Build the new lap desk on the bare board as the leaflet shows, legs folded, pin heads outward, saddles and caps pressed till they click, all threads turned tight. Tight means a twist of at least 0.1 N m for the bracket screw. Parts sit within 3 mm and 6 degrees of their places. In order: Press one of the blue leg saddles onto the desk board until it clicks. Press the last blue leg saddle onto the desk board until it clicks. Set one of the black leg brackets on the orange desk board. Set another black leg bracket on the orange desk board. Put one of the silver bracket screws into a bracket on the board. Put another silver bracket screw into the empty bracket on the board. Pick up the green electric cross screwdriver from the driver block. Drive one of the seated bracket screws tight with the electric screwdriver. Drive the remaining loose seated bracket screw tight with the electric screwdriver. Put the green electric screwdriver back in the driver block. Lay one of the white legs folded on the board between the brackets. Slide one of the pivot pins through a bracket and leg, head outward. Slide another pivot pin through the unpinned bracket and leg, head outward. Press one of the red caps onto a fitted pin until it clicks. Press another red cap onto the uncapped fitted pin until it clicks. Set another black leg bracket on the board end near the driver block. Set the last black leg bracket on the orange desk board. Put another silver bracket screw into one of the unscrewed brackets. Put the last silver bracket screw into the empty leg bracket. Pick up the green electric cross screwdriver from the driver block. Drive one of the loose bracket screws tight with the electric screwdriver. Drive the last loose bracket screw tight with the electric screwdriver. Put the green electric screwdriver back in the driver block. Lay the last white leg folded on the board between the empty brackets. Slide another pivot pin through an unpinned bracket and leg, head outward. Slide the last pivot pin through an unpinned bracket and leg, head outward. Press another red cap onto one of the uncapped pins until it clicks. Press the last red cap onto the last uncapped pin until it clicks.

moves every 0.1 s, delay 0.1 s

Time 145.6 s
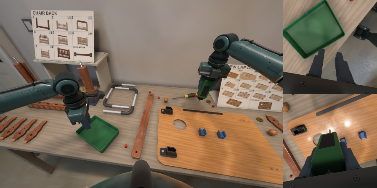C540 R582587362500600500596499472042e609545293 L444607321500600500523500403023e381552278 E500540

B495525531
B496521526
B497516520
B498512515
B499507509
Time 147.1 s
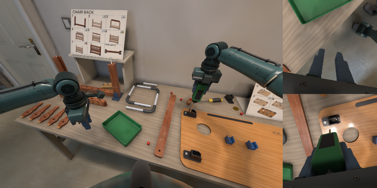C540 R577596364501600500596499471042e606549295 L444607321500600500523500403023e381552278 E500540

hold
R498507510
R497515520
R497520519499500501500
R498518512
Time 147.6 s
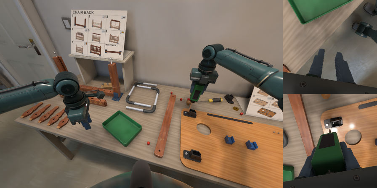C540 R576599368500600500596500471042e602550298 L444607321500600500523500403023e381552279 E500540

R499513505
R499508502
R500507500
R500507500
R500506500
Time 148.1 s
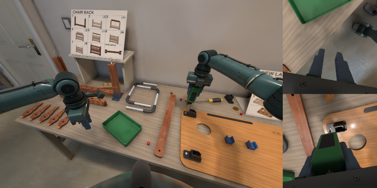C540 R576605372500600499596500471042e598552301 L444607321500600500523500403023e381553279 E500540

hold
hold
hold
R500506500
hold
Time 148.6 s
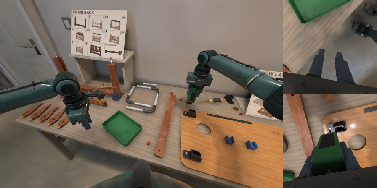C540 R576605372500600499596500471042e598552301 L444607321500600500523500403023e382553279 E500540

R500506500
hold
R500506500
hold
R500506500
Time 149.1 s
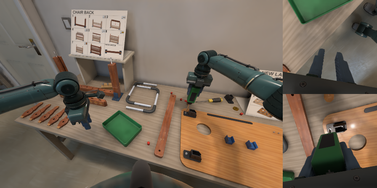C540 R576605372500600500596500471042e598553301 L444607321500600500523500403023e382553279 E500540

hold
hold
R500506500
hold
R500506500
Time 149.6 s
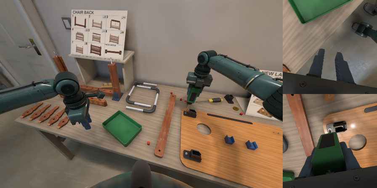C540 R576606372500600500596500471042e598553301 L444607321500600500523500403023e382553279 E500540

hold
R500506500
hold
hold
R500506500
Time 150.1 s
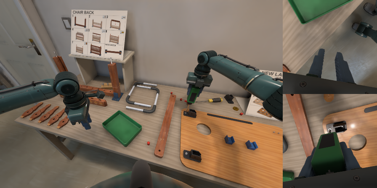C540 R576606372500600499596500471042e598553301 L444607321500600500523500403023e382553279 E500540

hold
R500506500
hold
R500506500
hold
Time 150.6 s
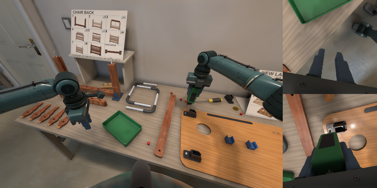C540 R576606372500600500596500471042e598553301 L444607321500600500523500403023e382553279 E500540

hold
R500506500
hold
R500506500
hold
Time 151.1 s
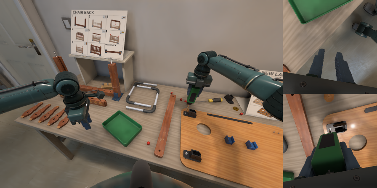C540 R576606372500600500596500471042e598553301 L444607321500600500523500403023e382553279 E500540

hold
R500506500
hold
hold
R500506500
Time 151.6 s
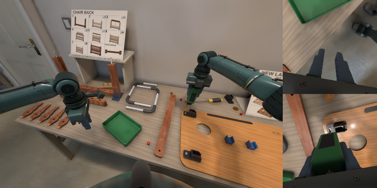C540 R576606372500600500596500471042e598553301 L444607321500600500523500403023e382553279 E500540

hold
R500506500
hold
hold
hold
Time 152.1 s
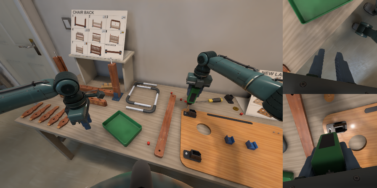C540 R576606372500600500596500472042e598553301 L444607321500600500523500403023e382553279 E500540

hold
hold
hold
hold
hold
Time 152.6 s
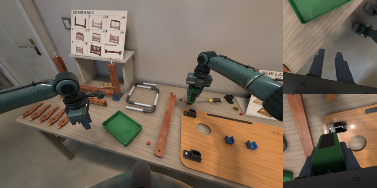C540 R576606372500600500596500473042e598553301 L444607321500600500523500403023e381553279 E500540

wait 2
R500502500500500500500
R500498500500498500500
R500496500
R500495500
R500494500
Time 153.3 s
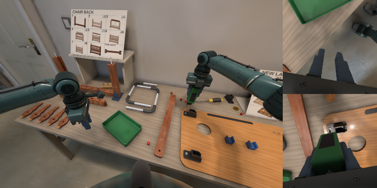C540 R576606371500600499597500475042e598553300 L444607321500600500523500403023e381552278 E500540

hold
hold
hold
hold
hold
R500483500
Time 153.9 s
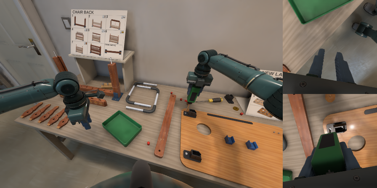C540 R576605372500600500597500474042e598552300 L444607321500600500523500403023e381552278 E500540

R499468497500499500500e504484499
R494465482501494500500e517486490
R489475464501488499500e528492481
R486484453501487499500e531496477
R484489450500488499500
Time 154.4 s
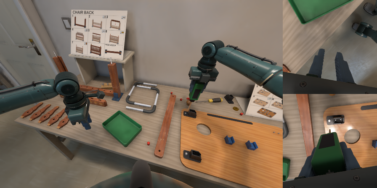C540 R573593362501600501599499485042e605548297 L444607321500600500523500403023e381552279 E500540

R483493449500489499500
R483497450499491500500
R484500449499491501500
R484501449499491501500
R484503449499491500500
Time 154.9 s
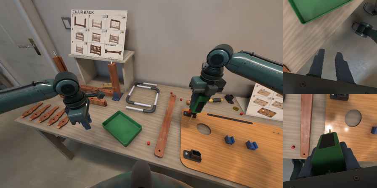C540 R565590336502600502600498504042e617548286 L444607321500600500523500403023e381552278 E500540

R483506449498491501500e512500485
R484510450498489502500
R487513453498489502500
R492509470499493501500
R497503489
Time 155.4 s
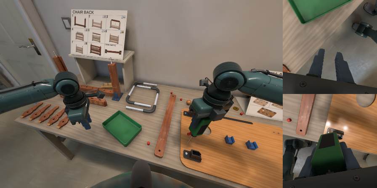C540 R557595311500600501598500521042e623549278 L444607321500600500523500403023e381552279 E500540

R499500499
hold
R500501499
R500509494500499500500
R500517489
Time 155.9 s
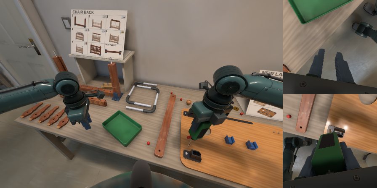C540 R557596310500600501598500522042e623550277 L444607321500600500523500403023e381552279 E500540

R500519491499499500500
R500516495
R500512499
R499508499
R500506500
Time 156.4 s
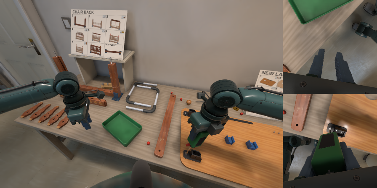C540 R557605307500600500597500523042e624553275 L444607321500600500523500403023e381552279 E500540

R499506499
R500507499
hold
R500507499
hold
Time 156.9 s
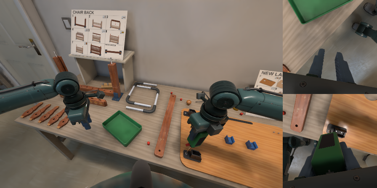C540 R557605307500600500597500523042e624553275 L444607321500600500523500403023e382553279 E500540

hold
R500507499
hold
R500507499
hold
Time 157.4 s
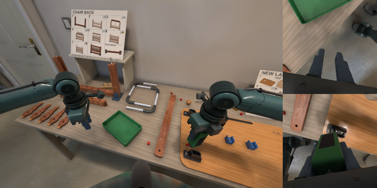C540 R557605307500600500597500523042e624553275 L444607321500600500523500403023e382553279 E500540

hold
hold
R500507499
hold
hold
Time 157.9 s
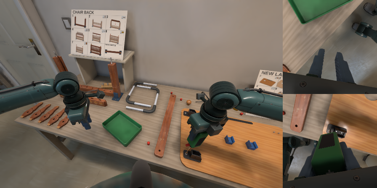C540 R557606307500600500597500523042e624554275 L444607321500600500523500403023e382553279 E500540

hold
hold
hold
hold
R500506500
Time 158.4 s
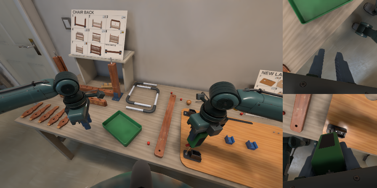C540 R557606307500600500597500523042e624554275 L444607321500600500523500403023e382553279 E500540

hold
hold
R500506499500500500500
hold
hold
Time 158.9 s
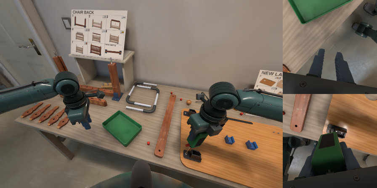C540 R557606307500600500597500523042e624554275 L444607321500600500523500403023e382552279 E500540

hold
hold
R500505500
hold
hold
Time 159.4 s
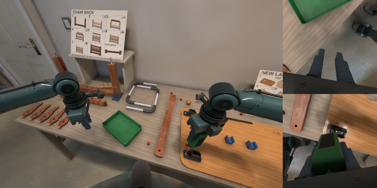C540 R557606307500600500597499524042e624554275 L444607321500600500523500403023e382552279 E500540

hold
hold
hold
hold
R500506499
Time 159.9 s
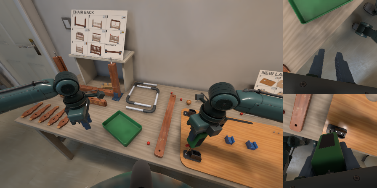C540 R557606307501600500597499526042e624554275 L444607321500600500523500403023e382552279 E500540

hold
hold
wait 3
R500503500499500501500
R500499500499497501500
R500497500
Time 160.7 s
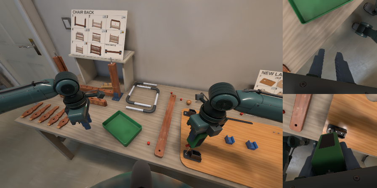C540 R557606307500600500597499526042e624554275 L444607321500600500523500403023e381552279 E500540

R500496499
hold
hold
hold
R500483500
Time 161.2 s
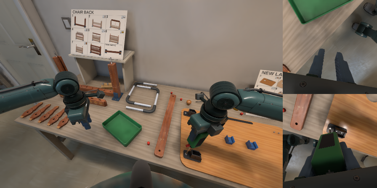C540 R557606307500600500596500528042e624554275 L444606321500600500523500403023e381552279 E500540

R500467502
R503462513
R505468525500500499500
R507474534e493488513
R507479535
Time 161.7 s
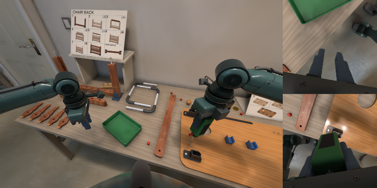C540 R558591314500600499596500528042e623549277 L444607321500600500523500403023e381552279 E500540

R505488523
R502495509
hold
hold
hold
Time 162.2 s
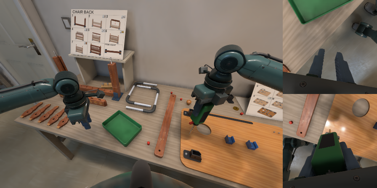C540 R560586322500600500596500528042e621546281 L444606321500600500523500403023e381552279 E500540

B500497497
B501493492
B502488486
B503484481
B503479475
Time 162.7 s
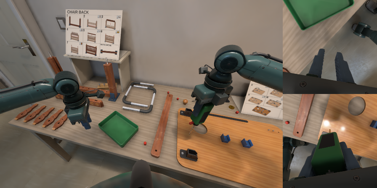C540 R560586322500600500596500528042e620546282 L444606321500600500523500403023e380552278 E500540

B503475470
B504471466
B504468462
B504465459
B504463457
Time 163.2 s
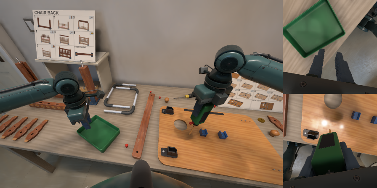C540 R560586321500600500596500528042e618546282 L444606321500600500523500403023e379552276 E500540

B505462456
B505461455
B505461454
B504462454
B504463456
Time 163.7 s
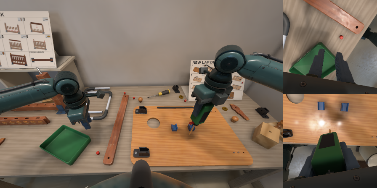C540 R560586321500600500596500528042e618546283 L444606321500600500523500403023e378552276 E500540

B504464458
B504467461
B504470465
B504474469
B503478474
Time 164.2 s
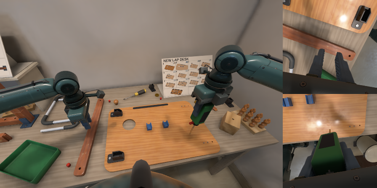C540 R560586322500600500596500528042e618546282 L444606321499600500523500403023e379552277 E500540

B502482478
B502486484
B502491489
hold
hold
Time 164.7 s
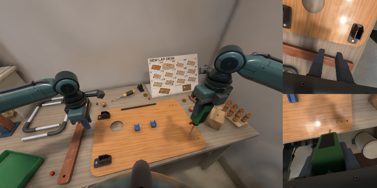C540 R560586321500600500596500528042e620546281 L444606321499600500523500403023e381552278 E500540

hold
hold
hold
hold
hold
R518494510500508500500
